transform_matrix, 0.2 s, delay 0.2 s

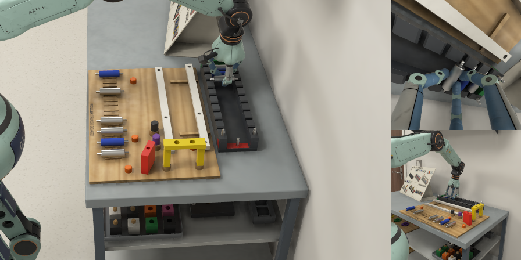R 655 199 915, -1 22 -98, -2 98 22, 19, tips 0 -23 146, 12 8 144, -12 9 144. Base. Camera 340 -1303 1951, 13 77 -63, 99 -11 6
matrix: -1.000 -0.015 -0.007 0.655 -0.016 0.976 0.219 0.199 0.004 0.219 -0.976 0.915; gripper: 0.019; thumb: 0.000 -0.023 0.146; index: 0.012 0.008 0.144; middle: -0.012 0.009 0.144
base: 0.000 0.000 0.000

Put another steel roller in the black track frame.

matrix: -1.000 -0.008 -0.012 0.656 -0.011 0.976 0.217 0.199 0.010 0.217 -0.976 0.905; gripper: 0.004; thumb: 0.000 -0.013 0.142; index: 0.013 0.003 0.143; middle: -0.012 0.003 0.143
